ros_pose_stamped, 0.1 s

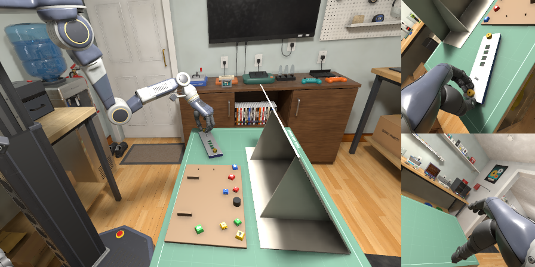R 485 -236 250, 64 -5 -77, 76 -5 64, 96, tips 15 -12 123, 21 106 124, 4 106 125, -13 107 122, -28 104 102. L 372 492 34, 0 0 -100, -99 14 0, 18, tips 14 -31 124, 24 -64 125, 6 -63 125, -10 -40 59, -22 -40 53. Base. Camera 734 -234 471, -40 77 -49, 90 43 -7
right_pose: {position: {x: 0.4846, y: -0.2362, z: 0.2498}, orientation: {x: 0.688, y: 0.640, z: 0.233, w: 0.250}}
right_gripper: {position: 0.0960}
right_thumb: {thumb_x: 0.0150, thumb_y: -0.0121, thumb_z: 0.1230}
right_index: {index_x: 0.0211, index_y: 0.1057, index_z: 0.1242}
right_middle: {middle_x: 0.0040, middle_y: 0.1064, middle_z: 0.1253}
right_ring: {ring_x: -0.0125, ring_y: 0.1067, ring_z: 0.1216}
right_little: {little_x: -0.0281, little_y: 0.1044, little_z: 0.1022}
left_pose: {position: {x: 0.3724, y: 0.4925, z: 0.0339}, orientation: {x: 0.656, y: -0.755, z: 0.000, w: 0.003}}
left_gripper: {position: 0.0182}
left_thumb: {thumb_x: 0.0145, thumb_y: -0.0305, thumb_z: 0.1238}
left_index: {index_x: 0.0243, index_y: -0.0643, index_z: 0.1255}
left_middle: {middle_x: 0.0056, middle_y: -0.0632, middle_z: 0.1250}
left_ring: {ring_x: -0.0099, ring_y: -0.0404, ring_z: 0.0594}
left_little: {little_x: -0.0219, little_y: -0.0402, little_z: 0.0531}
base: {forward: 0.0000, left: 0.0000, turn_left: 0.000}

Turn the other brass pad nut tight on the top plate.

right_pose: {position: {x: 0.4846, y: -0.2361, z: 0.2499}, orientation: {x: 0.688, y: 0.640, z: 0.233, w: 0.250}}
right_thumb: {thumb_x: 0.0149, thumb_y: -0.0120, thumb_z: 0.1231}
right_index: {index_x: 0.0211, index_y: 0.1056, index_z: 0.1243}
right_middle: {middle_x: 0.0039, middle_y: 0.1063, middle_z: 0.1253}
right_ring: {ring_x: -0.0126, ring_y: 0.1067, ring_z: 0.1216}
left_pose: {position: {x: 0.3730, y: 0.4906, z: 0.0334}, orientation: {x: 0.811, y: -0.585, z: -0.003, w: 0.000}}
left_gripper: {position: 0.0188}
left_thumb: {thumb_x: 0.0154, thumb_y: -0.0296, thumb_z: 0.1246}
left_index: {index_x: 0.0243, index_y: -0.0640, index_z: 0.1256}
left_middle: {middle_x: 0.0066, middle_y: -0.0637, middle_z: 0.1249}
left_ring: {ring_x: -0.0100, ring_y: -0.0406, ring_z: 0.0624}
left_little: {little_x: -0.0219, little_y: -0.0398, little_z: 0.0549}
base: {forward: 0.0000, left: -0.0001, turn_left: 0.000}
